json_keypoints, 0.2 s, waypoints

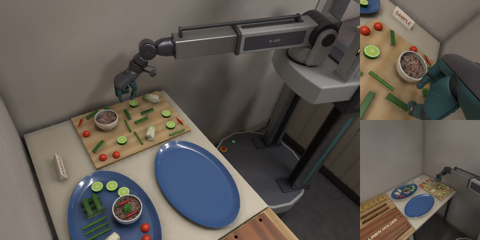R 840 -15 113, -5 -1 -100, 97 22 -5, 11, tips 15 27 122, 15 68 123, 6 36 87, -9 31 78, -19 32 71. Base. Camera 922 887 879, -25 -67 -70, -96 26 9
{"arm": {"points": [846.6, -14.0, 233.3, 825.3, -18.5, 114.3, 855.2, -11.8, 112.6], "thumb": [15.4, 26.8, 122.0], "index": [15.4, 68.5, 122.6], "middle": [6.2, 36.5, 87.3], "ring": [-8.9, 31.5, 78.4], "little": [-18.6, 32.2, 70.6]}, "base": [0.0, 0.0, 0.000]}

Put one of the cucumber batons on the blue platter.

{"arm": {"points": [846.1, -14.8, 222.7, 824.9, -19.3, 103.7, 855.1, -12.6, 102.1], "thumb": [15.2, 26.9, 122.1], "index": [15.5, 68.1, 123.2], "middle": [6.4, 36.6, 87.7], "ring": [-9.2, 31.3, 78.3], "little": [-17.7, 32.6, 70.8]}, "base": [-0.1, 0.0, -0.001]}
